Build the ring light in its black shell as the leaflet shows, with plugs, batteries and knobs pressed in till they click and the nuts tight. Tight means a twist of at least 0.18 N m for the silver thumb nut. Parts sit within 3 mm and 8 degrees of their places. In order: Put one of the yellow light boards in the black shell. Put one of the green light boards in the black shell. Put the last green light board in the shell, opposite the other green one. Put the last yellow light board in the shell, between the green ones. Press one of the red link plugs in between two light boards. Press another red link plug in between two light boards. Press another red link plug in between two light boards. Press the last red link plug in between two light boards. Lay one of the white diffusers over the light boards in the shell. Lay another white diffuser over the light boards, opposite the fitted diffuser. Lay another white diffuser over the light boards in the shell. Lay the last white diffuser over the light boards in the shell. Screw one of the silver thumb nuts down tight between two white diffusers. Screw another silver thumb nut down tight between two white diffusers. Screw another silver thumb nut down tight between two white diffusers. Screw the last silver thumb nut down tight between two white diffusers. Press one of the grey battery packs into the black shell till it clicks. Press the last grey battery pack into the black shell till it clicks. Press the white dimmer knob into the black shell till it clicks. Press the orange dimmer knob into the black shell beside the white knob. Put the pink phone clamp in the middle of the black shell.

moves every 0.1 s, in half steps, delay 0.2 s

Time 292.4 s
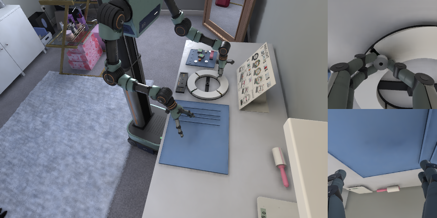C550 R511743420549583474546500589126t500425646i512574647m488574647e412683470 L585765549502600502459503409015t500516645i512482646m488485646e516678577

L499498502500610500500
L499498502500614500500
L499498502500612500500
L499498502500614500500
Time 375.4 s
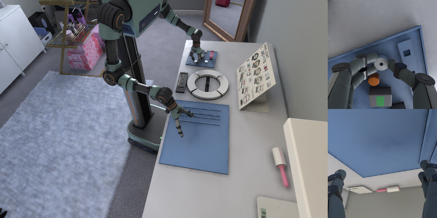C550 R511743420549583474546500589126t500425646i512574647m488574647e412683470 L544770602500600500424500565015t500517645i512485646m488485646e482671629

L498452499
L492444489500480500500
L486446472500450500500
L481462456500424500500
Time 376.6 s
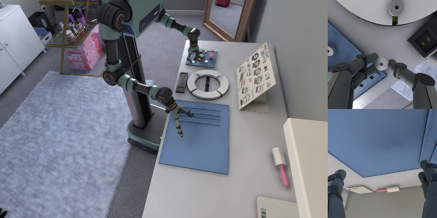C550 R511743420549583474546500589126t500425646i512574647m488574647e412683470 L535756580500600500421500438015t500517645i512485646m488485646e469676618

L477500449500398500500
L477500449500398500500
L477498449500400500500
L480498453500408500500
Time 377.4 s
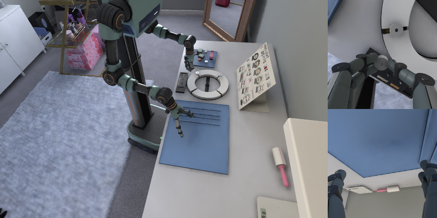C550 R511743420549583474546500589126t500425646i512574647m488574647e412683470 L527756559500600500543500410015t500517645i512485646m488485646e458680595

hold
L499498502500498500500
hold
hold
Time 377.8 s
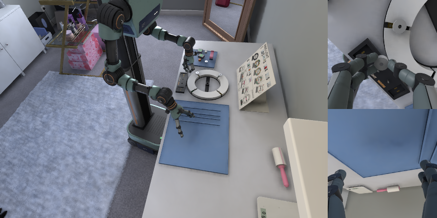C550 R511743420549583474546500589126t500425646i512574647m488574647e412683470 L526756556500600500561500421015t500517645i512485646m488485646e456680591

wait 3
L499500502
hold
hold
L499498502
B501499500
B504493500
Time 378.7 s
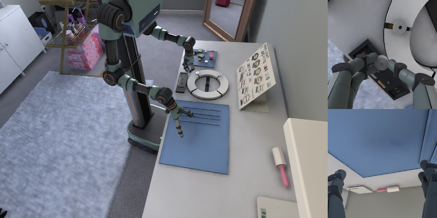C550 R511743420549583474546500589126t500425646i512574647m488574647e412683470 L526756556500600500561500421015t500517645i512485646m488485646e457680591

B511482500
B519469499
B525459499
B528452499
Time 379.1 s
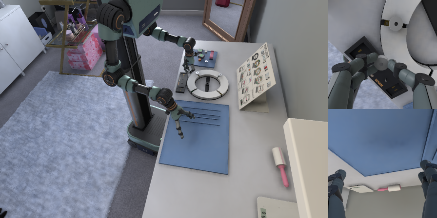C550 R511742415549583474546501589126t500425646i512574647m488574647e412683466 L526757552500600499561499421015t500517645i512485646m488485646e457680587

B529451498
B528453498
B524460499
B519468500
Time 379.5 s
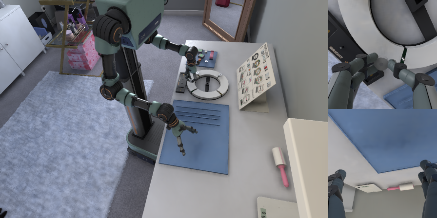C550 R512744386549584474547500588126t500425646i512574647m488574647e413683438 L528756522500600501561501420015t500517645i512485646m488485646e459680559

B511481500
hold
hold
hold
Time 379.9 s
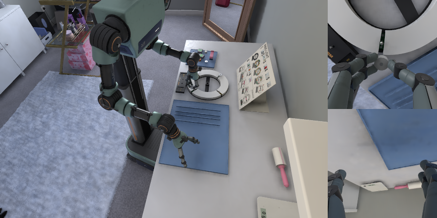C550 R513743375549584475547500588126t500425646i512574647m488574647e414683427 L528756511500600501561501420015t500517645i512485646m488485646e459680548

hold
hold
hold
hold
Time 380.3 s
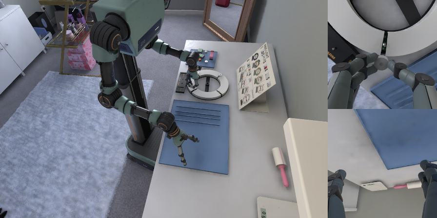C550 R512743377549583474547500588126t500425646i512574647m488574647e414683427 L528756513500600500561500420015t500517645i512485646m488485646e459680548

hold
hold
hold
L509502509
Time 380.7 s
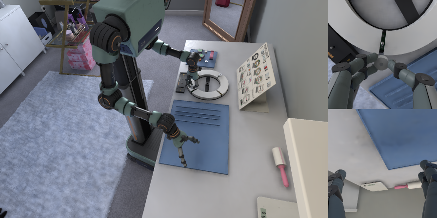C550 R513743376549583474547500588126t500425646i512574647m488574647e414683427 L528756512500600500561500420015t500517645i512485646m488485646e459680548

L519506515502500501500
L525514518
L521522516502500501500
L512524511
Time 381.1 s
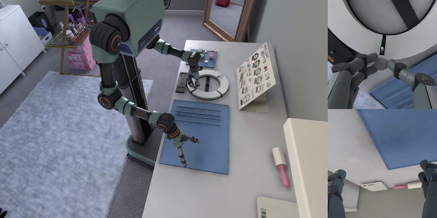C550 R512743376549583474547500588126t500425646i512574647m488574647e414683427 L531758514500600501561501420015t500517645i512485646m488485646e462681550

L503518504
L499510502
hold
hold
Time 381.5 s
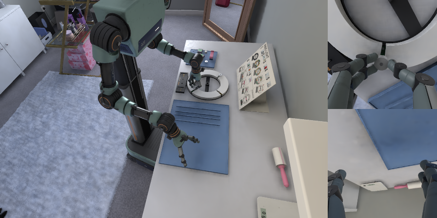C550 R513743376549583474547500588126t500425646i512574647m488574647e414683427 L533762516499600502561502420015t500517645i512485646m488485646e466682551

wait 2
L498500499501500498500
L499504497
L498508499
L500508500
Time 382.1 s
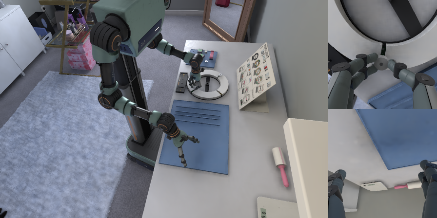C550 R513743376549583474547500588126t500425646i512574647m488574647e414683427 L533763516500600502561502420015t500517645i512485646m488485646e466682551

L499510502
L499508502
hold
L499498502
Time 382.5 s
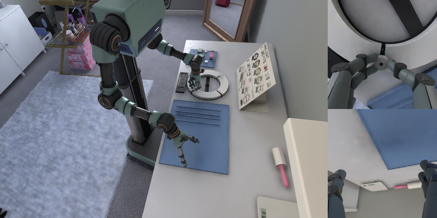C550 R513743376549583474547500588126t500425646i512574647m488574647e414683427 L533765516500600502561502420015t500517645i512485646m488485646e466682550

hold
hold
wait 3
L500500500500522500500
L500500500500548500500
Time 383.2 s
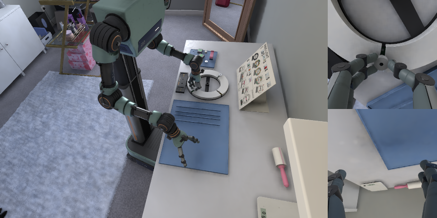C550 R513743376549583474547500588126t500425646i512574647m488574647e414683427 L533765516500600502561502420015t500517645i512485646m488485646e466682550

L497498501500578500500
L497500501500600500500
L497500501500610500500
L497500501500612500500
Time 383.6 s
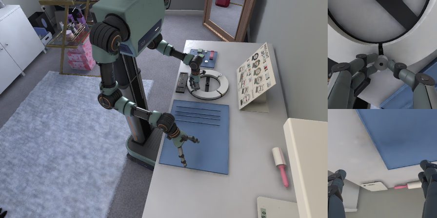C550 R512743376549583474547500588126t500425646i512574647m488574647e414683427 L533765516501600502521502402015t500517645i512485646m488485646e466682550

L499500502500612500500
L499500502500612500500
L499500502500614500500
L499500502500612500500
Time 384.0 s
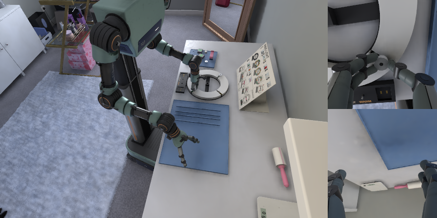C550 R512743376549583474547500588126t500425646i512574647m488574647e414683427 L533765516502600501442502418015t500517645i512485646m488485646e465682551

L499500502500612500500
L499500502500614500500
L499500502499612502500
L500500500499612502500
